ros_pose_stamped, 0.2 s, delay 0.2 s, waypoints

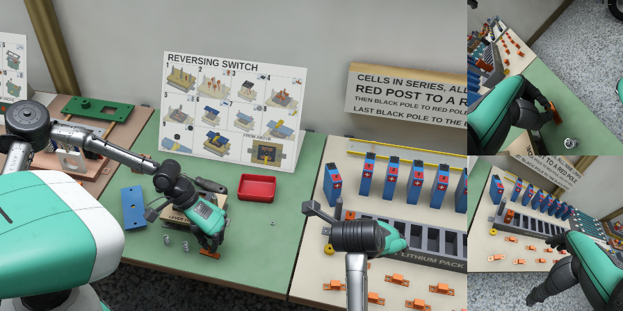R 535 -308 1069, 0 0 -100, 100 0 0, 96, tips 15 -12 123, 21 106 124, 4 106 125, -13 107 122, -28 104 102. L 440 55 885, -1 -1 -100, -26 97 0, 0, tips 15 -37 124, 17 -55 126, 6 -45 63, -10 -42 56, -22 -41 51. Base. Camera -41 -550 1926, 50 52 -69, 68 -73 -5
right_pose: {position: {x: 0.5352, y: -0.3083, z: 1.0688}, orientation: {x: -0.707, y: -0.707, z: 0.000, w: 0.000}}
right_gripper: {position: 0.0960}
right_thumb: {thumb_x: 0.0149, thumb_y: -0.0120, thumb_z: 0.1231}
right_index: {index_x: 0.0211, index_y: 0.1056, index_z: 0.1242}
right_middle: {middle_x: 0.0039, middle_y: 0.1063, middle_z: 0.1253}
right_ring: {ring_x: -0.0125, ring_y: 0.1067, ring_z: 0.1216}
right_little: {little_x: -0.0282, little_y: 0.1044, little_z: 0.1022}
left_pose: {position: {x: 0.4397, y: 0.0553, z: 0.8845}, orientation: {x: 0.131, y: -0.991, z: 0.003, w: 0.005}}
left_gripper: {position: 0.0000}
left_thumb: {thumb_x: 0.0149, thumb_y: -0.0374, thumb_z: 0.1243}
left_index: {index_x: 0.0167, index_y: -0.0552, index_z: 0.1262}
left_middle: {middle_x: 0.0064, middle_y: -0.0451, middle_z: 0.0626}
left_ring: {ring_x: -0.0100, ring_y: -0.0419, ring_z: 0.0562}
left_little: {little_x: -0.0218, little_y: -0.0409, little_z: 0.0511}
base: {forward: 0.0000, left: 0.0000, turn_left: 0.000}

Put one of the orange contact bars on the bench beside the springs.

right_pose: {position: {x: 0.5350, y: -0.3084, z: 1.0690}, orientation: {x: -0.707, y: -0.707, z: 0.000, w: 0.000}}
left_pose: {position: {x: 0.4400, y: 0.0551, z: 0.8804}, orientation: {x: 0.128, y: -0.992, z: 0.001, w: 0.002}}
left_gripper: {position: 0.0002}
left_thumb: {thumb_x: 0.0169, thumb_y: -0.0462, thumb_z: 0.1213}
left_index: {index_x: 0.0181, index_y: -0.0452, index_z: 0.1229}
left_ring: {ring_x: -0.0101, ring_y: -0.0425, ring_z: 0.0556}
left_little: {little_x: -0.0216, little_y: -0.0415, little_z: 0.0511}
base: {forward: 0.0000, left: 0.0001, turn_left: -0.001}
